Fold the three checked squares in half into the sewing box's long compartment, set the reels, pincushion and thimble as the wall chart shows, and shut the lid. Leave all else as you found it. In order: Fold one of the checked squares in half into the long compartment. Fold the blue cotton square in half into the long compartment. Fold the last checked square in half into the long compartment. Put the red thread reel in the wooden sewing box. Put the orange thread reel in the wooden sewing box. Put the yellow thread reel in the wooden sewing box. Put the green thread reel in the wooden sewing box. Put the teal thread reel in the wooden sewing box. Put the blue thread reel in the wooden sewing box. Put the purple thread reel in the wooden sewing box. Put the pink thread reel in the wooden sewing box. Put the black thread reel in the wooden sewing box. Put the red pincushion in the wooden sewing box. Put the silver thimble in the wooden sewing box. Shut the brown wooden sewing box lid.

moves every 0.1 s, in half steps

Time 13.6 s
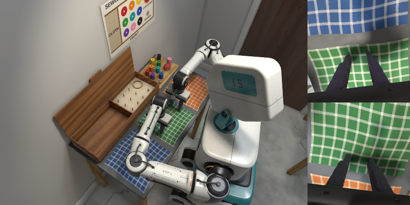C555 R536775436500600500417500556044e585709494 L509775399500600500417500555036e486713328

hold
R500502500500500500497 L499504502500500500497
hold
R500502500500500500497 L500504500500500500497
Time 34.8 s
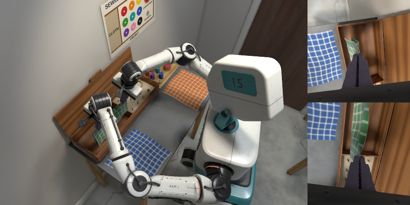C555 R463722411476596517420471553002e539674443 L439722374476596516421471553002e487685301

R452504513504500508500 L452504513504500508500
R457504514504500508500 L457504514504500508500
R459504513504500508500 L461504515504500508500
R464506514504500505500 L464504514504500505500
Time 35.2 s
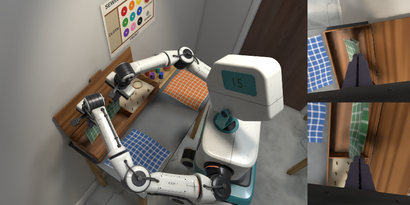C555 R454723414471594520422465552002e536676439 L429723377471594519422466552002e487687305

R467506513504500505500 L467506513504500505500
R470508511503500507500 L469508513504500505500
R474508509 L473508511504500505500
R478508511502500504500 L478508511502500504500
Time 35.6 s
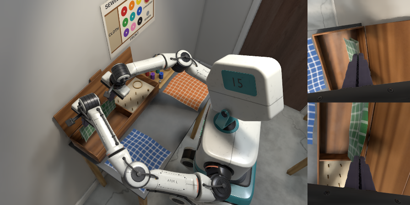C555 R447724416469593521423462551002e534679436 L423724380469593521423462552002e486688309

R480510511 L482510509502500504500
R484508509502500504500 L484508509502498504500
R487508508 L487508508
R490506508 L491506506501500503500
